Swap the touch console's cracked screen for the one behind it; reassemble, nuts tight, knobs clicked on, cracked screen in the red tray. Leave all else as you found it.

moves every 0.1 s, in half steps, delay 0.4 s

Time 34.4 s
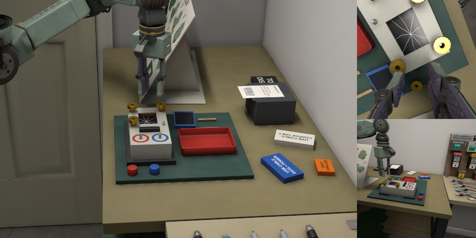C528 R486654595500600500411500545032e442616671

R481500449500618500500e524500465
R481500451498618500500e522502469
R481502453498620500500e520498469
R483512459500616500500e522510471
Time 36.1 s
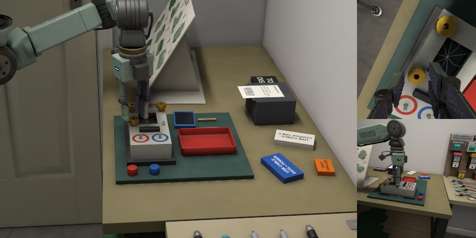C528 R477659571500600500582500557032e456621656

hold
R500500500500450500500
R500500500500400500500
R500500500500374500500
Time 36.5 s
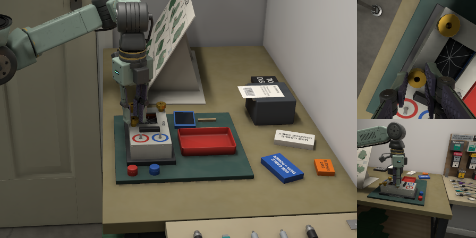C528 R476660571500600500582500557023e456621656

R500500502500376500500
R500500502500372500500
R500500502500374500500e490478499
R500500500500374500500e494486500
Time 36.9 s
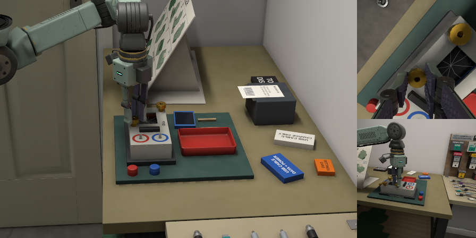C528 R476660571500600500559500581022e454618656

R500500500500374500500e500498498
R498500500500374502500e500500498
R498500500500372502500e500500500
R498500500500376500500e502504498
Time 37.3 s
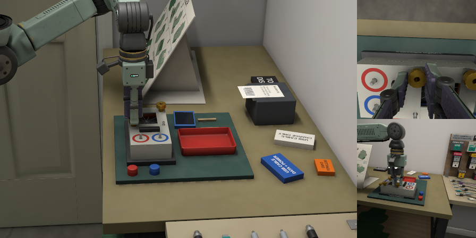C528 R477660571500600500474500597022e451610657

R498500500500376500500e500498498
R498500500500374502500e504506496
R498500498500372502500e500500500
R498500498500372500500e502504498
